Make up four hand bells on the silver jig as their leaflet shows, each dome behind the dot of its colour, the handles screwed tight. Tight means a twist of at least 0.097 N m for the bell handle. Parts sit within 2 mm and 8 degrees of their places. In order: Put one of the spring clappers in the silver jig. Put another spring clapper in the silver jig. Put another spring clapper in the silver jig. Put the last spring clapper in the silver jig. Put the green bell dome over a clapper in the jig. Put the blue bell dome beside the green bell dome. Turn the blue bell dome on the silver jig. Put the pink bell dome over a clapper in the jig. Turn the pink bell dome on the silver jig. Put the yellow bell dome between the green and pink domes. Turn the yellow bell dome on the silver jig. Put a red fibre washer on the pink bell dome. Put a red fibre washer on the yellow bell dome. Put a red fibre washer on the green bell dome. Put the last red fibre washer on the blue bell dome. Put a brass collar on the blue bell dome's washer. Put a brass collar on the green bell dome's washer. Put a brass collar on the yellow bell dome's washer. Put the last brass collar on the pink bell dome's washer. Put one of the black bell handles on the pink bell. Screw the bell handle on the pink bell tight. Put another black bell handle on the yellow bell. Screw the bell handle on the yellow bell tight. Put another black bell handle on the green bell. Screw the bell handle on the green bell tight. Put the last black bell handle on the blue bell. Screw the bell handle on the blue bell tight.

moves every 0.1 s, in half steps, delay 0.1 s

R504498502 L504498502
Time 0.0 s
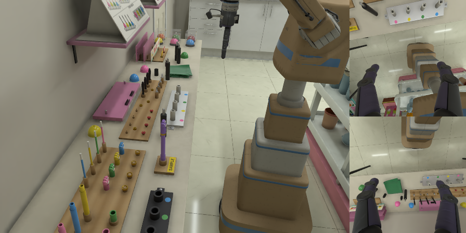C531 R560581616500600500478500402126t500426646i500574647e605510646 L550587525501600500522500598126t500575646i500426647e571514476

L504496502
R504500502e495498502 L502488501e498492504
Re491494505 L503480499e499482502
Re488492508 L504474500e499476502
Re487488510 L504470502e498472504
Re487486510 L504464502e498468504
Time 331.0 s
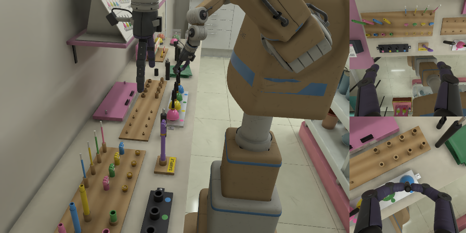C531 R506637582467591524558500581009t500487629i500512629e560544600 L484568411501600500509500600126t500575646i500426647e510495364

hold
R501498498t500506497i500491496
Rt500502499i500497499
Rt500499500i500501500
R503498499499496497500
R503496499496476485500t500497500i500502500
R501496498492454473500i500502500
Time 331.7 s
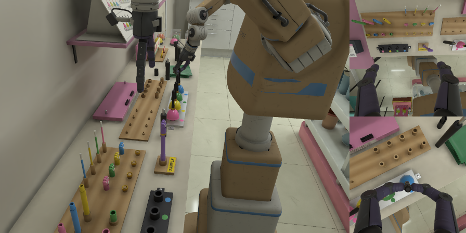C531 R506638582468592523557500582012t500486629i500514629e561544600 L484568411501600500509500600126t500575646i500426647e510495364

R502496496488440462500
R502494496488434458500t500499500
R500494496490442463500i500502501e443484486
R500494496491454470500t500505501i500496501
R501496498495474482500i500496501
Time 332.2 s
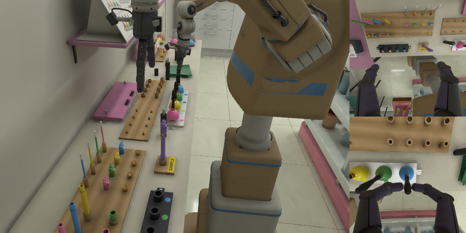C531 R507638581493600503507497600016t500483629i500516630e554541599 L483568411501600500509500600126t500575646i500426647e510495364

hold
R504498500t500500499i500498498
R504500500500508500500t500503497i500492495
R503500499500546500500t500506495i500488492
R501498498502588501500t500507496i500488494
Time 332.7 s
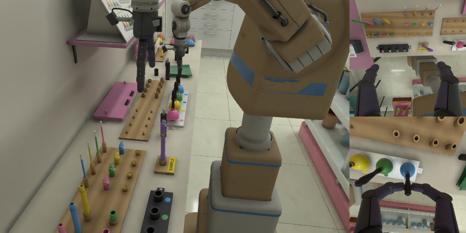C531 R507638581501600500498500600010t500486629i500513630e550540597 L484568411501600500509500600126t500575646i500426647e510495364

R502498496502606501500t500508496i500488494
R502496496500608500500
R503496497500608500500e498500499
R503496497500610500500
R502496496500610500500
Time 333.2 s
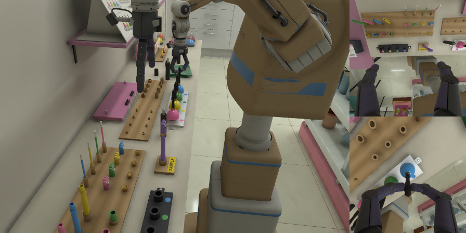C531 R507638581501600500580499560008t500488629i500512629e551542598 L484568411501600500509500600126t500575646i500426647e510495364

R502498496500610500500
R501496498502608501500
R503496499502612501500
R502498496500608500500e498500499
R502498496500610500500
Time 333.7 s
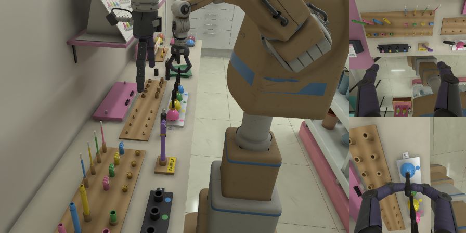C531 R507638581500600500592500461009t500488629i500512629e552543598 L484568411501600500509500600126t500575646i500426647e510495364

R501496498500612500500
R501496498500610500500
R502496496500608500500
R503496497500608500500
R503496499500610500500e498500499
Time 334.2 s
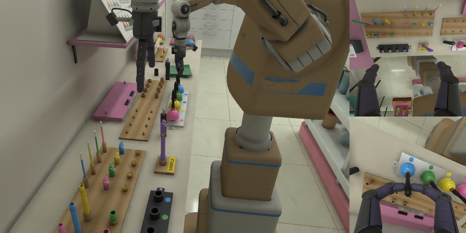C531 R507638581500600500512500401008t500488629i500512629e552545598 L484568411501600500509500600126t500575646i500426647e510495364

R501496498500610500500
R501496498500612500500
R501498498500610500500
R501498498500610500500
R503496499500610500500e498502499
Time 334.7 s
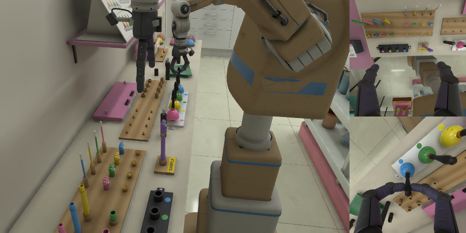C531 R507638581500600500420500440008t500488629i500512629e552546598 L484568411501600500509500600126t500575646i500426647e510495364

R503496497500610500500
R503496497500612500500
R503496499500610500500
R503496499502600501500e498500499
R503496499502564501500
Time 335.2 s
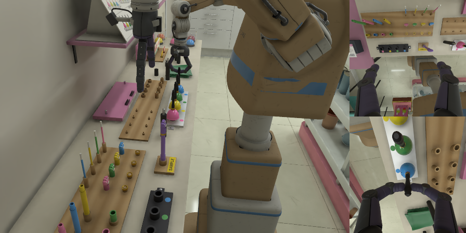C531 R507638581500600500408500539008t500488629i500512629e552547598 L484568411501600500509500600126t500575646i500426647e510495364

R502496496
Rt500506497i500490495
Rt500503499i500494498
Rt500502500i500496499
Rt500501499i500498499
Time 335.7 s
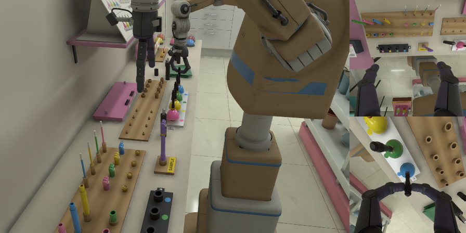C531 R507638581500600501423500563009t500487629i500512630e552547598 L484568411501600500509500600126t500575646i500426647e510495364

R503496499497500501500t500499499i500501499
Rt500497499i500503499
R503496497500492500500
R502496496500454500500t500498500i500502500
R502496496500414500500
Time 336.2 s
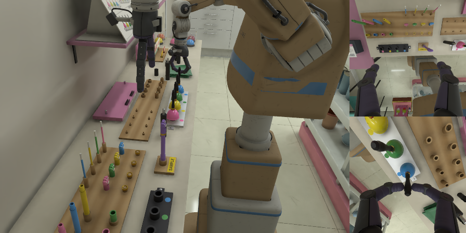C531 R507638581500600500421500561015t500484629i500515629e553546598 L484568411501600500509500600126t500575646i500426647e510495364

R501496498500394500500t500499501i500501501
R501496498500392500500t500499501i500501501e490492498
R503496499502390501500t500499501
R503496499502392501500
R503498497500392500500i500501500
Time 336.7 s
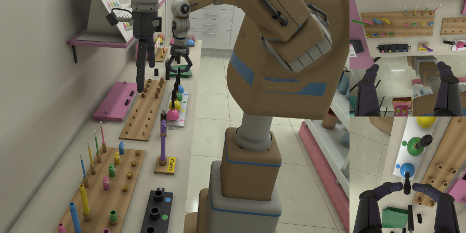C531 R507638581500600500404500472018t500483630i500517630e552545598 L484568411501600500509500600126t500575646i500426647e510495364

R502496496500394500500
R501496498500392500500
R501496498500392500500e488492497
R502496496500390500500
R503496497502388501500
